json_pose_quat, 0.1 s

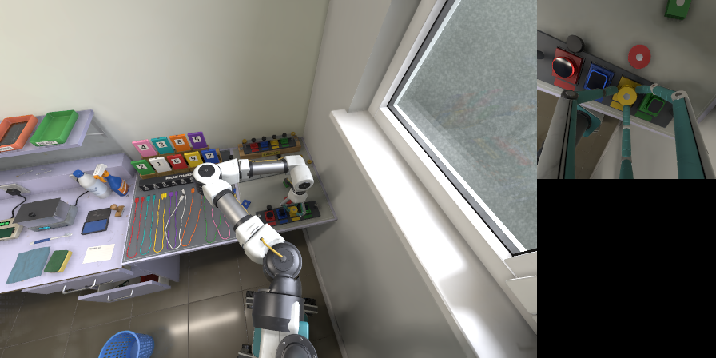R -4 -541 40, 0 0 -100, -98 -22 0, 39, tips 0 -26 199, 23 13 200, -22 12 200. Base. Head -84 56. Camera 80 -81 998, 6 -55 -83, -99 -11 0
{"arm": {"position": [-0.004, -0.541, 0.040], "rotation": [0.001, 0.781, -0.625, 0.001], "gripper": 0.039, "thumb": [0.000, -0.026, 0.199], "index": [0.023, 0.013, 0.200], "middle": [-0.022, 0.012, 0.200]}, "base": [0.000, 0.000, 0.000], "head": [-1.463, 0.978]}

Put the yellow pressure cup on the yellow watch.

{"arm": {"gripper": 0.043, "thumb": [0.000, -0.028, 0.199], "index": [0.024, 0.014, 0.200], "middle": [-0.024, 0.014, 0.200]}, "head": [-1.461, 0.978]}
